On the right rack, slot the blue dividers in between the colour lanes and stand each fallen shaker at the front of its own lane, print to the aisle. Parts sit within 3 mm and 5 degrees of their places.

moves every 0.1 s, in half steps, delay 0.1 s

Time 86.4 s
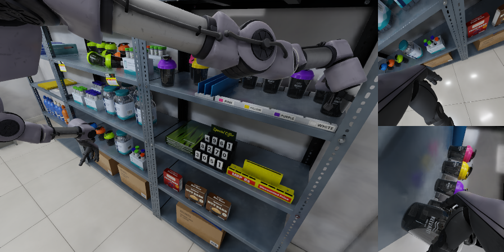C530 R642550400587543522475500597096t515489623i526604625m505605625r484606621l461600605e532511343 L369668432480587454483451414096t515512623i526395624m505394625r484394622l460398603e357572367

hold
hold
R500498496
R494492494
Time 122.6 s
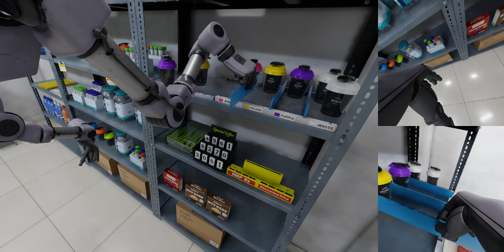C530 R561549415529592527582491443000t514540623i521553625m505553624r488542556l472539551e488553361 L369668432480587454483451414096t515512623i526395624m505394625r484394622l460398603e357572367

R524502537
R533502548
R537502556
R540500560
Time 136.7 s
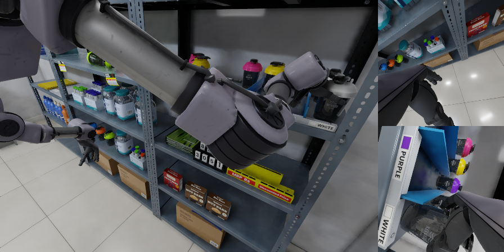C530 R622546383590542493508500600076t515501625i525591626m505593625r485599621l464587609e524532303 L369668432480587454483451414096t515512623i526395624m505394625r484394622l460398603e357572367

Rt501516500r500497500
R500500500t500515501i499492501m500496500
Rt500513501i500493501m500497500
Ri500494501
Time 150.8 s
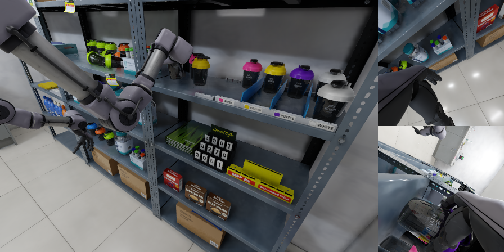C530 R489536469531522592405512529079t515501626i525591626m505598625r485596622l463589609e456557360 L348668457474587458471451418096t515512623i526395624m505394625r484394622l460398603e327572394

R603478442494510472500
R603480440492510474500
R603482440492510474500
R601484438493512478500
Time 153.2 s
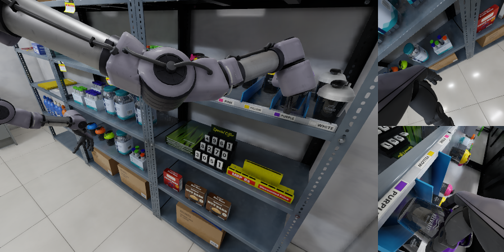C530 R599543398587525543456500590079t516501626i525592626m505598625r485595622l463589609e493522328 L348668457474587458471451418096t515512623i526395624m505394625r484394622l460398603e327572394

R500508500
hold
hold
R500500500
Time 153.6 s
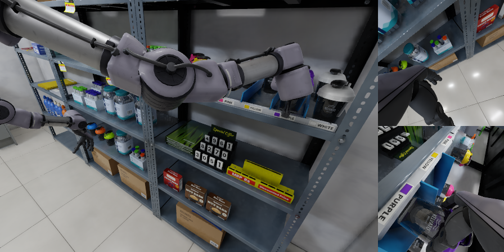C530 R599545398587525543456500590079t515501626i525592626m505598625r485595622l463589609e493523328 L348668457474587458471451418096t515512623i526395624m505394625r484394622l460398603e327572394

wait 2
R500504500
R500508500
R500512502
R500516502502500498500
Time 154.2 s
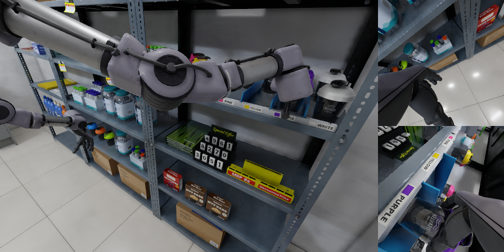C530 R599546398587525543456500590079t515501626i525592626m505598625r485595622l463589609e493523329 L348668457474587458471451418096t515512623i526395624m505394625r484394622l460398603e327572394

R500512502
R500508500
hold
R500502500
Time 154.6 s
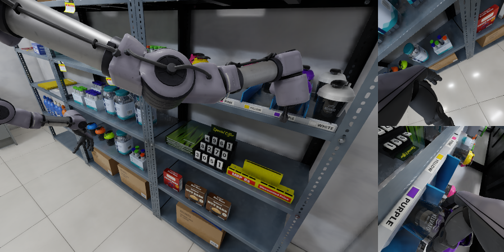C530 R599549398587523543456500590079t515501626i525592626m505598625r485596622l463589609e493523330 L348668457474587458471451418096t515512623i526395624m505394625r484394622l460398603e327572394

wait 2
Rt501516501i500491500m500494500r500497500l500501500
Rt501500500i500500501m500499500r500499500l500501500
Rt500499500i500501500m500501500r500501500
Ri500501500m500501500
Rm500501500r500502500l500501500
Rt500501500i500501500m500501500r500502500l499502499
Rt500496499i501505500m500505500r499506500l499505498
Rt500492498i501509499m500507500r499507500l498508496
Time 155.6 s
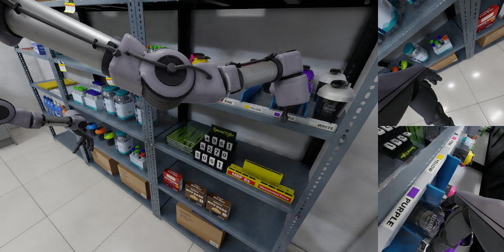C530 R599549398587523543456500590084t515498626i525594626m505600625r485598622l463590609e493523330 L348668457474587458471451418096t515512623i526395624m505394625r484394622l460398603e327572394

Rt500491498m500505500r499508500l498509496
Ri501506499r500504500l498507497
Ri500504499l499503499
Rl500502499
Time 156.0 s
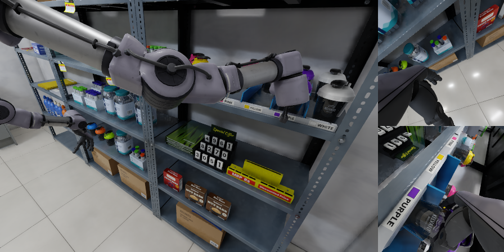C530 R599549398587524543456500590096t515489623i526604625m505606625r484606622l461601604e493523330 L348668457474587458471451418096t515512623i526395624m505394625r484394622l460398603e327572394

R498498498
R492496494
R483492489
R471488484
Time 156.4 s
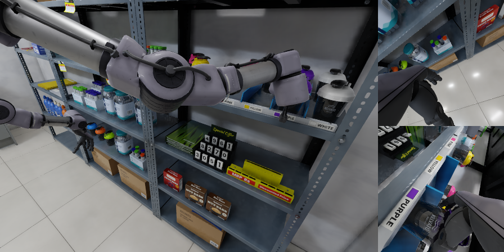C530 R598548398587524543456500590096t515489623i526605624m505606625r484606622l460601603e492524328 L348668457474587458471451418096t515512623i526395624m505394625r484394622l460398603e327572394

R463486480
R459486480
R467488486
R480492493
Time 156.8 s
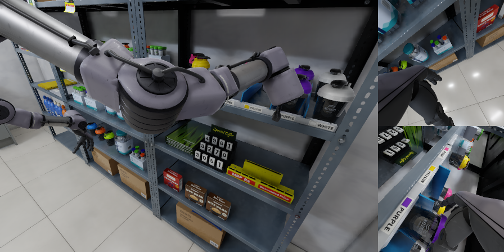C530 R590545393587524543456500590096t515489623i526605624m505606625r484606622l460602603e490524312 L348668457474587458471451418096t515512623i526395624m505394625r484394622l460398603e327572394

R490496497
R496498496
R498498498
hold
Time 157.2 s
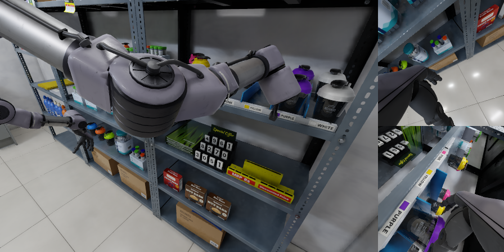C530 R588544392587524543456500590096t515489623i526605624m505606625r484606622l460602603e489522307 L348668457474587458471451418096t515512623i526395624m505394625r484394622l460398603e327572394

hold
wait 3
R497496490498500498500t500499500
R493492484496502498500
R485492491500500500500
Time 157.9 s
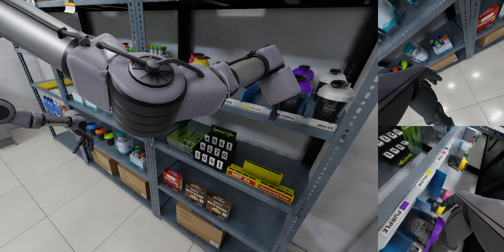C530 R587544392587523543456500590096t515488623i526605624m505606625r484606622l460602603e489521305 L348668457474587458471451418096t515512623i526395624m505394625r484394622l460398603e327572394

R475500510504496506500
R462508534511492513500
R443514555513484517500
R424506567505468514500
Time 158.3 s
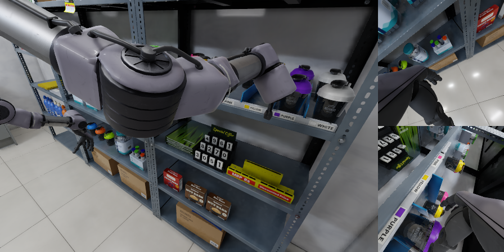C530 R582544394585526546454496588096t515488623i526605624m505606625r484606622l460602603e489519302 L349668457474587458471451418096t515512623i526395624m505394625r484394622l460398603e327572394

R410496569496454506500
R404488568492448498500
R401486562490446493500
R407486556491448490500
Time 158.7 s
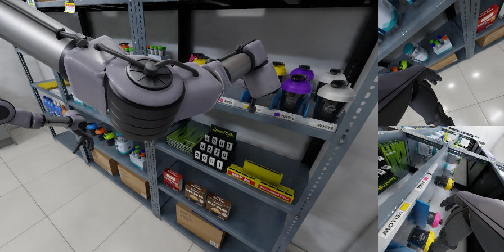C530 R562544409566531568430493571096t515488623i526605624m505606625r484606622l460602603e488523306 L348668457474587458471451418096t515512623i526395624m505394625r484394622l460398603e327572394

R421488547493456490500
R442490533496468492500
R467494520498480496500
R484496509498490498500
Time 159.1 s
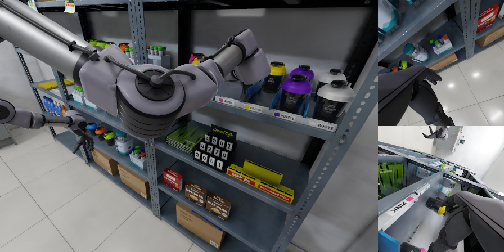C530 R544542420544531585411502545096t515488623i526605624m505606625r484606622l460602603e488527313 L348668457474587458471451418096t515512623i526395624m505394625r484394622l460398603e327572394

hold
hold
hold
B501499500
B509497497
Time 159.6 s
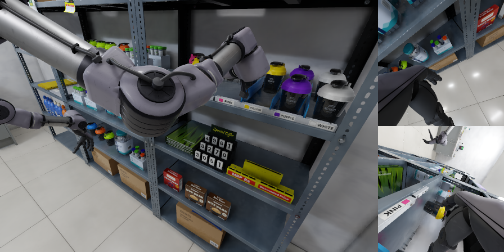C530 R542541421540531586409503541096t515488623i526605624m505606625r484606622l460602603e489528314 L348668457474587458471451418096t515512623i526395624m505394625r484394622l460398603e327572394

B523495492
B537491487
B547488483
B550487482
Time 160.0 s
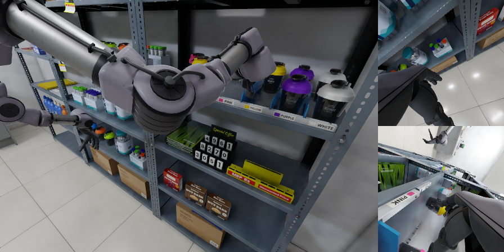C530 R550541424542531585410503543096t515488623i526605624m505606625r484606622l460602603e494528318 L357668464473587458469451418096t515512623i526395624m505394625r484394622l460398603e335572401

B548488483
B540491486
B525494491
B510497496
